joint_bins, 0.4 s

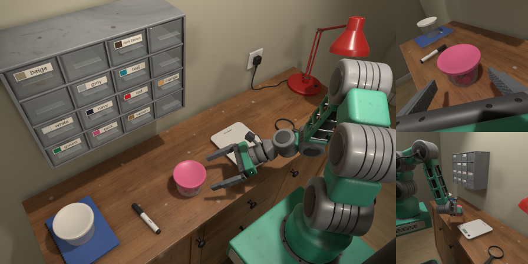R joints 47 10 51 109 -62 19 -89, 415 40 876, 44 75 -50, 86 -51 0, 110. Torso joints 539. Camera 3 454 1700, 52 -43 -73, -60 -80 4

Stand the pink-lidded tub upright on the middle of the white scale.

119 132 130 124 129 119 130 255 128
